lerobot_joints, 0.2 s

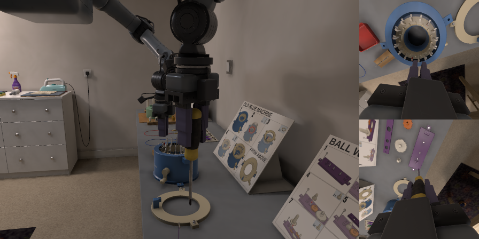R joints 98 66 -126 130 -65 -15 -153, 313 -312 322, 0 1 -100, -84 -54 0, 30. L joints 58 48 -102 109 -61 -32 115, 314 223 177, 0 0 -100, -51 -86 0, 10. Torso joints 743. Base. Camera 207 -793 473, 16 96 -23, 99 -17 1
{"right_j1.pos": 97.7, "right_j2.pos": 66.1, "right_j3.pos": -125.9, "right_j4.pos": 129.7, "right_j5.pos": -65.0, "right_j6.pos": -15.1, "right_j7.pos": -153.4, "right_grip.pos": 32, "left_j1.pos": 57.7, "left_j2.pos": 47.8, "left_j3.pos": -102.4, "left_j4.pos": 109.5, "left_j5.pos": -60.7, "left_j6.pos": -31.7, "left_j7.pos": 114.9, "left_grip.pos": 11, "t1.pos": 742.8, "forward.pos": 0.0, "left.pos": 0.0, "turn_left.pos": 0.0}

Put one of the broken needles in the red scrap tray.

{"right_j1.pos": 97.8, "right_j2.pos": 66.1, "right_j3.pos": -125.9, "right_j4.pos": 129.7, "right_j5.pos": -65.1, "right_j6.pos": -15.0, "right_j7.pos": -153.3, "right_grip.pos": 0, "left_j1.pos": 57.6, "left_j2.pos": 50.2, "left_j3.pos": -102.8, "left_j4.pos": 108.2, "left_j5.pos": -58.3, "left_j6.pos": -30.6, "left_j7.pos": 108.3, "left_grip.pos": 11, "t1.pos": 742.8, "forward.pos": -0.1, "left.pos": 0.2, "turn_left.pos": 0.0}
